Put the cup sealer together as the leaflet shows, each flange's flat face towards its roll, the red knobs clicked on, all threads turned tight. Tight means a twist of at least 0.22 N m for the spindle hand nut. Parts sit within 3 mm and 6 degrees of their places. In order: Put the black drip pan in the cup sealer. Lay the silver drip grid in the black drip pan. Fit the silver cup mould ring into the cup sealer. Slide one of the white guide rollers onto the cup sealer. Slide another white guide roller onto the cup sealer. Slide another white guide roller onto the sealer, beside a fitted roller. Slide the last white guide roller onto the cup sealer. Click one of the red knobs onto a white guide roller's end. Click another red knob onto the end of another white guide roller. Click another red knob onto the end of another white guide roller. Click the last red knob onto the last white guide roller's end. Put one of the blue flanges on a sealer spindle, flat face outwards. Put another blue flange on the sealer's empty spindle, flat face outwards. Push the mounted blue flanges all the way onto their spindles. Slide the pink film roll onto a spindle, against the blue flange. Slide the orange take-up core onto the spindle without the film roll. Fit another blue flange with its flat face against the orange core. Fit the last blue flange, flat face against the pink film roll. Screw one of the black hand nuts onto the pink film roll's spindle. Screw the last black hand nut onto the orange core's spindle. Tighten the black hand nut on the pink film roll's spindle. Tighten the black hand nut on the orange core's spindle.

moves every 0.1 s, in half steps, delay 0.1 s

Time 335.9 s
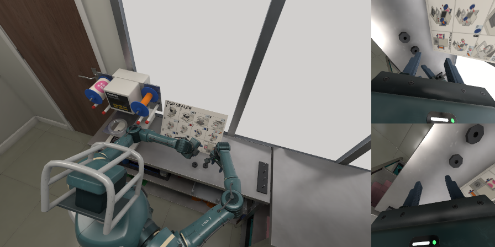C550 R556756378500600499439501580056e553685306 L527734397544581539554442560056e437707405

hold
hold
hold
hold
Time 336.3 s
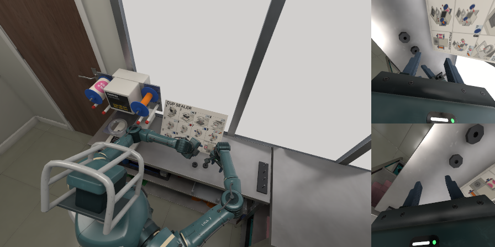C550 R556756378500600499439501580056e553685306 L527734397544581539554442560056e437707405

hold
hold
hold
hold
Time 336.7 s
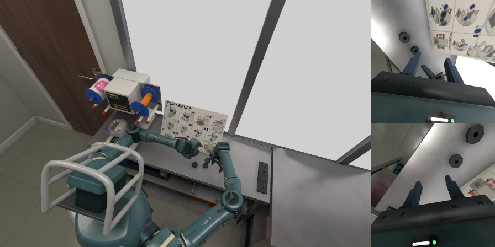C550 R556756378500600499439501580056e553685306 L527734397544581539554442560056e437707405

hold
hold
hold
hold
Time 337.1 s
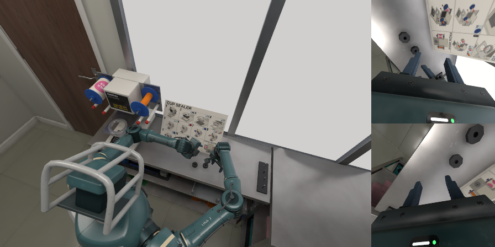C550 R556756378500600499439501580056e553685306 L527734397544581539554442560056e437707405

hold
hold
hold
hold
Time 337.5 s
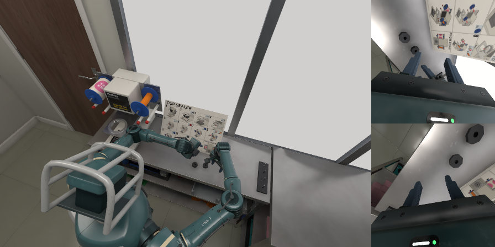C550 R556756378500600499439501580056e553685306 L527734397544581539554442560056e437707405

hold
R504500493 L500504500499500502500
R505502487500502500500 L499512497494500506500
L498522495490498510500
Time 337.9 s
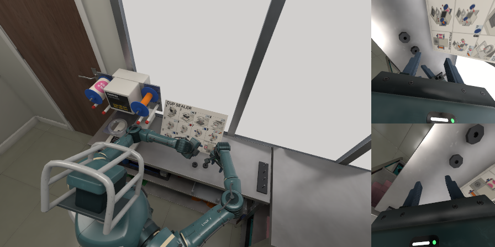C550 R557756378500600499440501580056e554685305 L527734397543582539555443561056e437707405

L498532495485498515500
R500500500 L497542494481498519500
L495550493476496523500
L494554490474496527500
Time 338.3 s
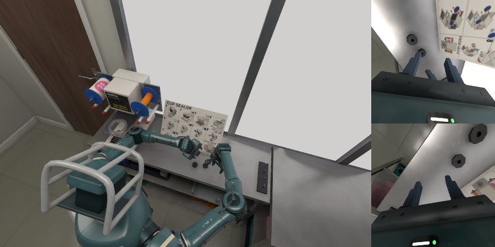C550 R557756377500600499440501580056e554685304 L527740396534589530559455567056e439709403

L494556490473496529500
L496554491474496527500
L495550493475496525500
L495542493480498521500
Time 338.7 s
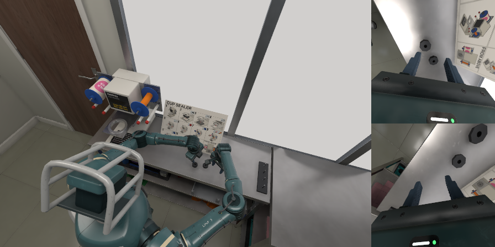C550 R557756377500600499440501580056e554685304 L526752394514598513564481575056e445711399

L495534493484498517500
L497522496490498510500
L499512497493498505500
hold
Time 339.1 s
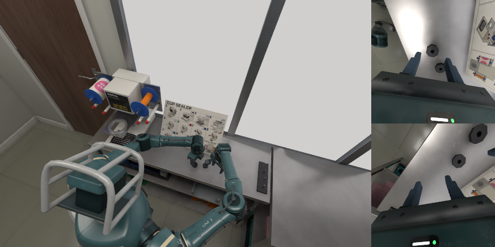C550 R557756377500600499440501580056e554685304 L525760393501600500564499577056e450713395

hold
hold
hold
L499500502
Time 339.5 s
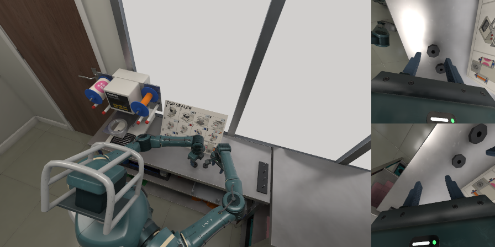C550 R557756377500600499440501580056e554685304 L525760392501600499563500577056e450713395

L498500504
R497500501
hold
hold
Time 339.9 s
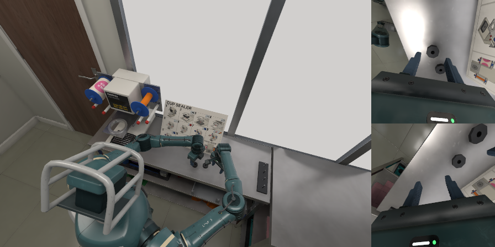C550 R557756377500600499440501580056e554685304 L524760393501600499563500577056e450713395

hold
hold
hold
hold
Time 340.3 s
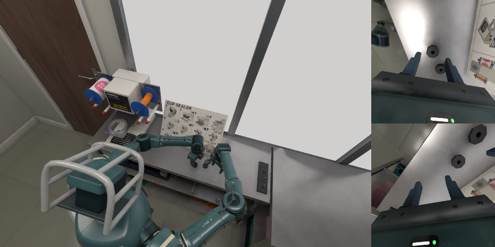C550 R557756377500600499440501580056e554685304 L524760393501600499563500577056e450713395

hold
hold
hold
hold
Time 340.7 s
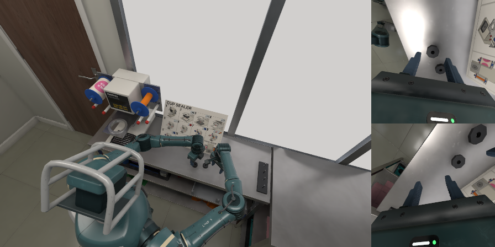C550 R557756377500600499440501580056e554685304 L524760393501600499563500577056e450713395

hold
L500510500
L500522500
L500542500
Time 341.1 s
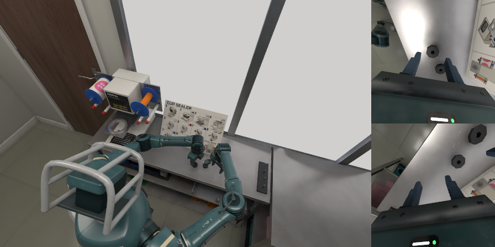C550 R557756377500600499440501580056e554685304 L524761393501600499563500577056e449713395

L501552498502502501500
L499548497
L498536499
L500518500
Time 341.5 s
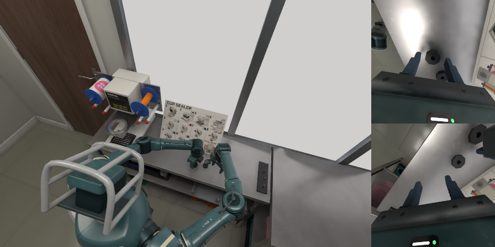C550 R557756377500600499440501580056e554685304 L524770392500600500564500577056e449717393

L500506500
hold
hold
hold
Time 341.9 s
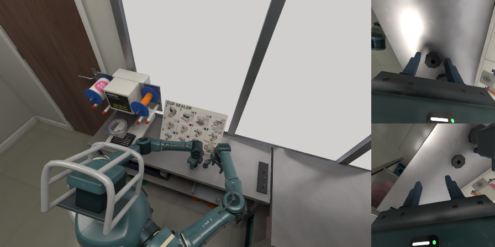C550 R557756377500600499440501580056e554685304 L524772393501600500564500577056e449718393

hold
hold
hold
hold
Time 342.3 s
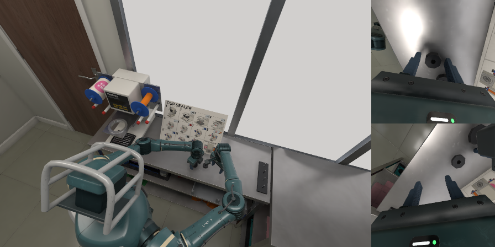C550 R557756377500600499440501580056e554685304 L524772392501600500564500577056e449718393

hold
hold
L500500500500500500460
L500500500500500500460
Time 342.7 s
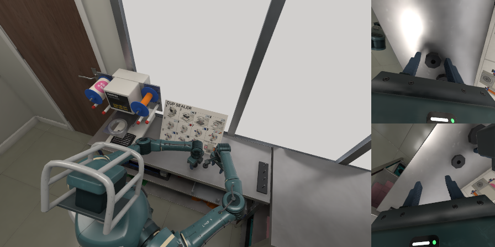C550 R557756377500600499440501580056e554685304 L524772393501600500564500577056e449718393

L500500500500500500460
L500500500500500500460
L500500500500500500465
hold
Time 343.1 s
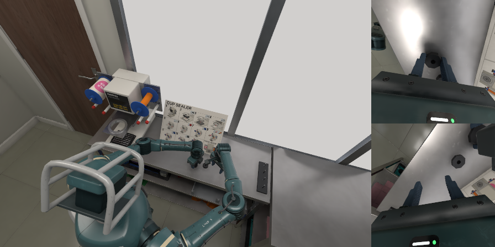C550 R557756377500600499440501580056e554685304 L524772393501600500564500577035e449718393

hold
hold
hold
hold
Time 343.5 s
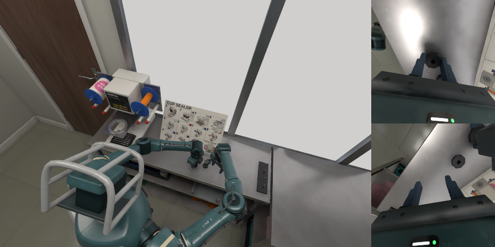C550 R557756377500600499440501580056e554685304 L524772393501600500564500577034e449718393

hold
hold
hold
hold
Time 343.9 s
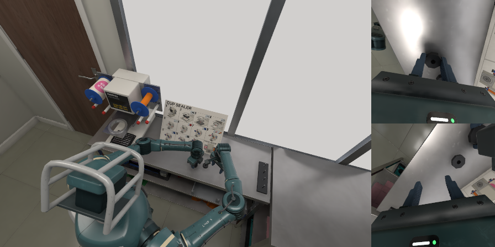C550 R557756377500600499440501580056e554685304 L524772393501600500564500577034e449718393

hold
hold
hold
hold
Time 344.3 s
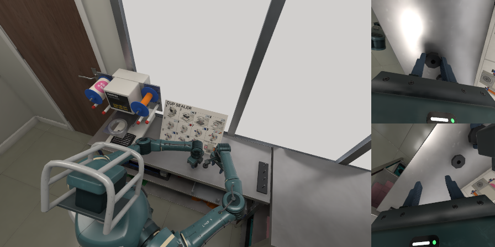C550 R557756377500600499440501580056e554685304 L524772393501600500564500577034e449718393

hold
hold
hold
hold
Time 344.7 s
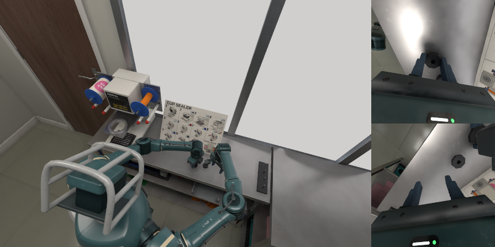C550 R557756377500600499440501580056e554685304 L524772393501600500564500577034e449718393

hold
hold
L500484500
L499464502
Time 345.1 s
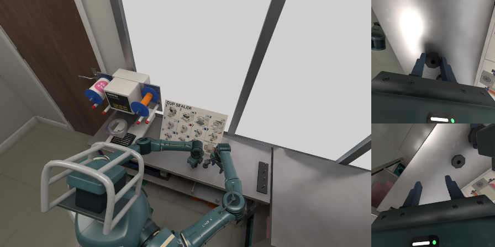C550 R557756377500600499440501580056e554685304 L524772393501600500564500577034e449718393

L490440510
R499500502 L477430522
R491502509 L456434540e459470542
R478506520 L440446552
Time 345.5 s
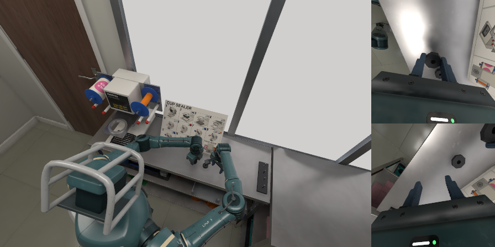C550 R557756377500600499440501580056e554685305 L522762395501600500564500577034e447715396

R458514536 L441460550
R441520550 L454470539
R441520550 L474484522
R453516541 L488492509
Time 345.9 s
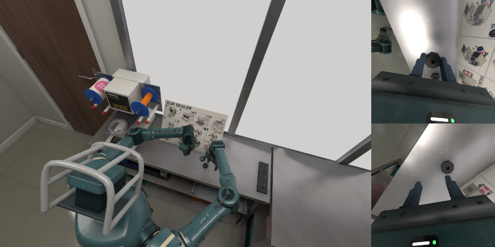C550 R549759384500600499440501580056e549687312 L511752404501600500564500577034e437711404

R473510524
R490504510 L500500500
R498500504
hold
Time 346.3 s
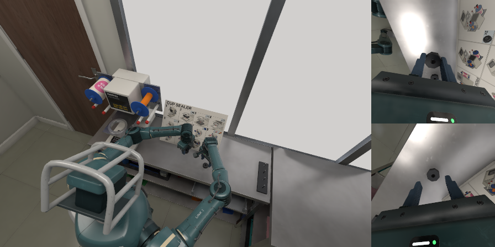C550 R542761390500600498440501580056e543689318 L509751406501600500564500577034e435710405

hold
hold
hold
hold
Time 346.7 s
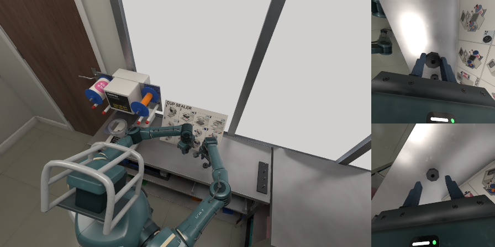C550 R542761390500600499440501580056e543689318 L509751406501600500564500577034e435710405

hold
hold
hold
hold
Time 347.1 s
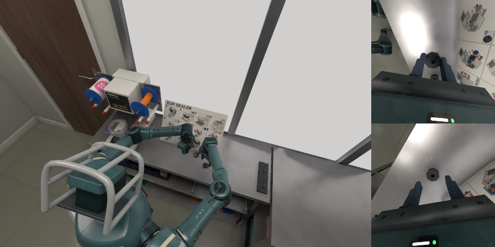C550 R542761390500600499440501580056e543689318 L509751406501600500564500577034e435710405

hold
hold
hold
hold
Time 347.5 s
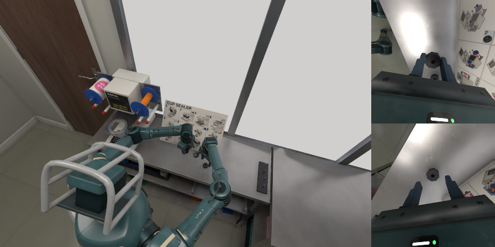C550 R542761390500600499440501580056e543689318 L509751406501600500564500577034e435710405

R500510500
R500522500500502500500
R500542500500506500500
R500552500502508501500
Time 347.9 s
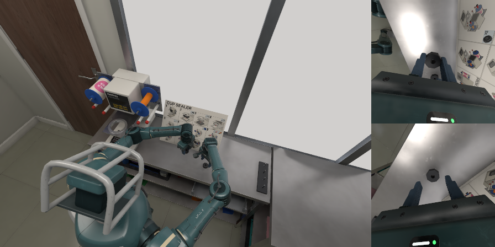C550 R542763390500600499441501580056e543690318 L509751405501600500564500577034e435710405

R498550499502506501500
R501534498500504500500
R500520500
R500508500500502500500
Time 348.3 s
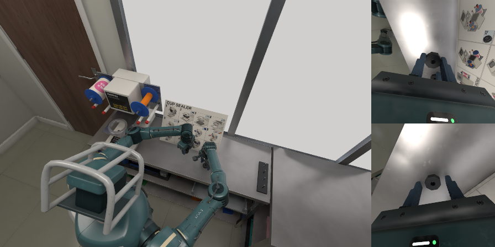C550 R542772390500600499444501583056e542696319 L509751406501600500564500577034e435710405

hold
hold
hold
hold
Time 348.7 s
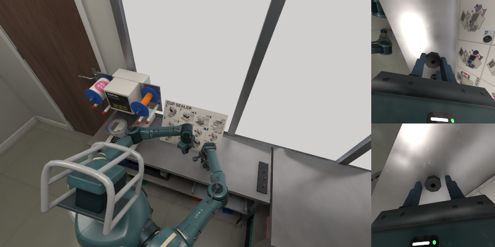C550 R542773390500600499445501583056e542696319 L509751406501600500564500577034e435710405

hold
hold
hold
hold
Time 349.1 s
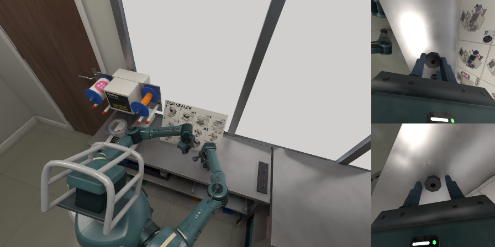C550 R542773390500600499445501583056e542696319 L509751406501600500564500577034e435710405

hold
hold
hold
hold
